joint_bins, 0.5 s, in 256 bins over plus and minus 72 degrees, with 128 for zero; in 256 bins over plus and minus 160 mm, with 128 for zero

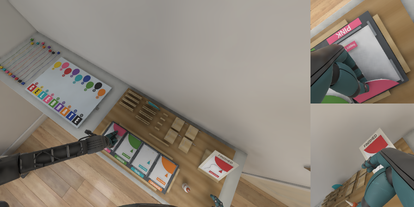R joints -37 55 -81 87 62 99 48, -23 -251 145, 63 76 -13, 77 -64 -1, 96, tips 16 -12 123, 24 106 124, 6 106 126, -10 40 66. L joints 24 68 -84 118 25 -46 -133, 317 259 55, 69 -35 -63, 57 -26 78, 0, tips 15 -41 124, 16 -55 126, 7 -44 68, -10 -41 61. Torso joints 676. Base. Head 3 69. Camera 216 2 874, 36 2 -93, 4 -100 0

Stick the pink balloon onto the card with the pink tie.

128 128 128 128 128 128 128 255 128 128 128 128 128 128 128 128 128 128 128 128 143 116 128 121 164 95 110 0 127 135 129 127 120 130 128 128 128 128 128 128 128 128 128 128 128 128
